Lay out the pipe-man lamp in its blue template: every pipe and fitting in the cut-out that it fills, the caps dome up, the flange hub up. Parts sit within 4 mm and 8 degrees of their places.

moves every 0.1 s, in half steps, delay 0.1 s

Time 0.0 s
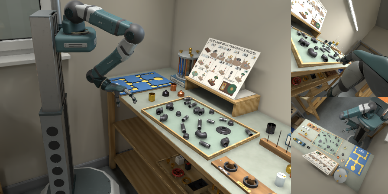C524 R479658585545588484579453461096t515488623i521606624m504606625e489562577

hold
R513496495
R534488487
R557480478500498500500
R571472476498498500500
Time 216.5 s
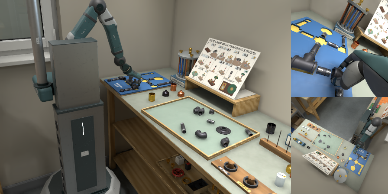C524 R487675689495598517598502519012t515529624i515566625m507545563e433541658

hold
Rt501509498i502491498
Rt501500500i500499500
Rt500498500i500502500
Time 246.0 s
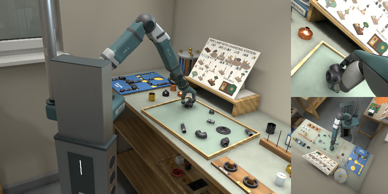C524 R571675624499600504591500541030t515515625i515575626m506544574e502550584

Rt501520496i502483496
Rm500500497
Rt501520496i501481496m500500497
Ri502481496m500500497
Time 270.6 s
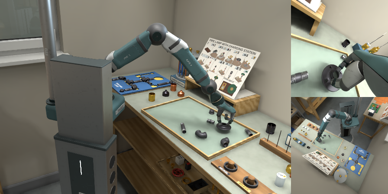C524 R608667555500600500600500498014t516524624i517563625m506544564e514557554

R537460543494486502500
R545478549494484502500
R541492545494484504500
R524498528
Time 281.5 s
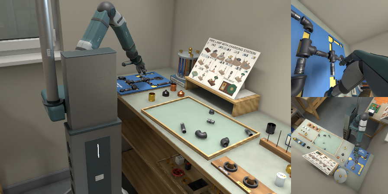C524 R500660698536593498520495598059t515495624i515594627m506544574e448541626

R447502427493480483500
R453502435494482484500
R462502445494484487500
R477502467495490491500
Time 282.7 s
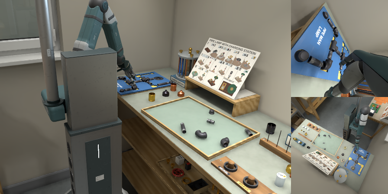C524 R487660676552585500500500600059t515495624i515594627m506544574e441534615

B465500500
B458500500
B452500500
B446500500
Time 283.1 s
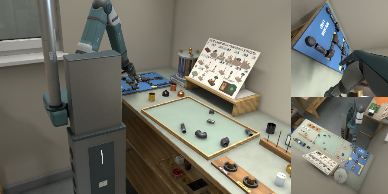C524 R494660664552585500500500600059t515495624i515594627m506544574e448534603

B441500500
B437500500
B433500500
B430500500
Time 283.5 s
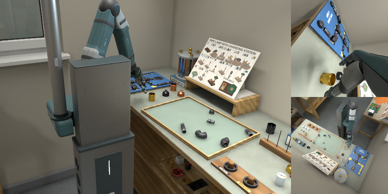C524 R506660642552585500500500600059t515495624i515594627m506544574e460534581

B428500500
B427500500
B426500500
B427500500
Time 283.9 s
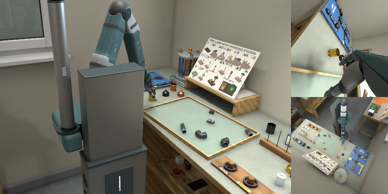C524 R521660616552585500500500600059t515495624i515594627m506544574e475534555

B429500500
B432500500
B435500500
B439500500
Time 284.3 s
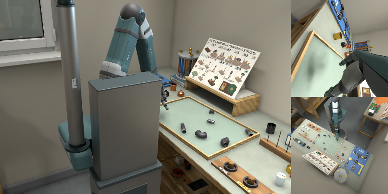C524 R535660589552586500500500600059t515495624i515594627m506544574e490534528

B444500500
B449500500
B456500500
B463500500
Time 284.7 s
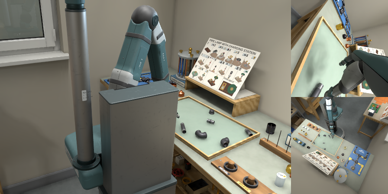C524 R547660568552586500500500600059t515495624i515594627m506544574e501534507

B470500500
B477500500
B485500500
B493500500
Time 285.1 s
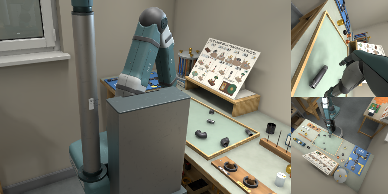C524 R554660556552586500500500600059t515495624i515594627m506544574e508534495

hold
hold
R500526503
R498550504500500503500
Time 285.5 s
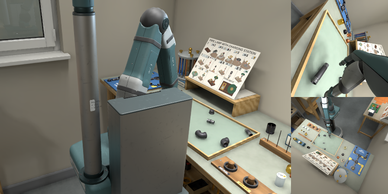C524 R554660555552585500500500600059t515495624i515594627m506544574e509534494

R498560504
R498554501
R499544498
R500532500
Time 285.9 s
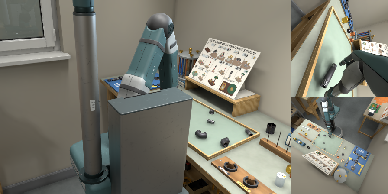C524 R554671555551586500500500600059t515495624i515594627m506544574e515541503

R500518500
Ri500505498
Ri500505498
R500500500500500500500
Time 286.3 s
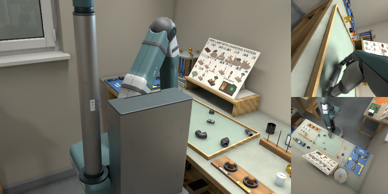C524 R554676555551586500500500600059t515495624i515594627m506544574e517544506

Rt500506500i500503498
hold
Rt500505500
Rt500505500
Rt500501500
Rt500504501
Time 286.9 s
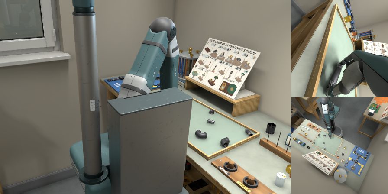C524 R554676555551586500500500600052t515501624i515594627m506544574e517544506

Rt500512501i500495501m500500498
Rt500522500i500486502m500500497
Rt501523499i501482502m500500497
Ri501482501m500500497
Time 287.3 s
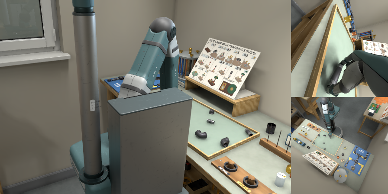C524 R554676555551586500500500600047t515506625i515592627m506544572e517544506

Ri501481501m500500497
Rm500500497
Rm500500497
R500496500
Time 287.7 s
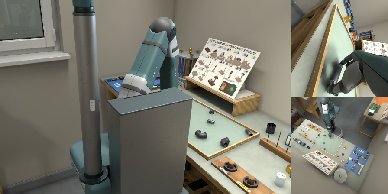C524 R554676555551586500500500600045t516507625i516591628m506544568e517544506

R500482500m500500497
R500464500
R501444504m500500497
R502430511503502503500
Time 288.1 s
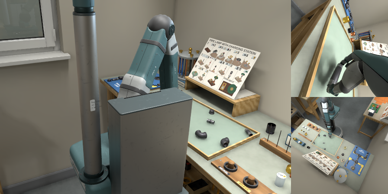C524 R554671555551586500500500600045t516507625i516590628m507544565e515541503

R505422530505508509500
R511422552510514515500m500501499
R517438573514520522500
R520458592518526527500
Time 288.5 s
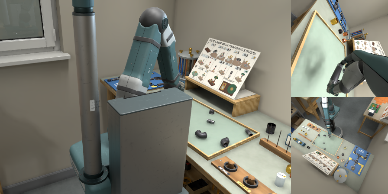C524 R556655564544590501507495600045t516507625i516590628m507544563e508534494

R520480602519528528500
R520492605521528530500
R520498605519530531500
R520500605519530531500
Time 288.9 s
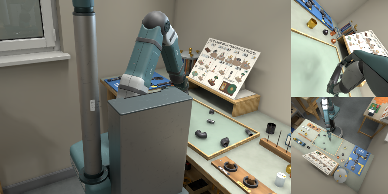C524 R559651585524597507530486594045t516507625i516590628m507545563e510538500

R520502605519530531500
R520502605521530530500
R520500605521530530500
R520500605519530531500
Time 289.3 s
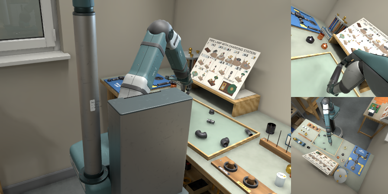C524 R563651608504599517553484583045t516507625i516590628m507545563e515547512

R520502602519532531500
R520502602519532531500
R521502602519530531500
R521504599518530529500
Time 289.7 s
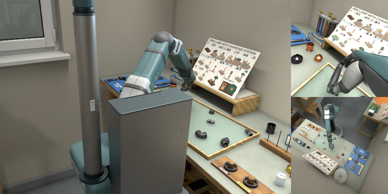C524 R567651630486594530574489567045t515507625i516590628m507545563e519560523

R518512590517528528500
R516524579516524524500
R512540556512518516500
R508550533506510510500
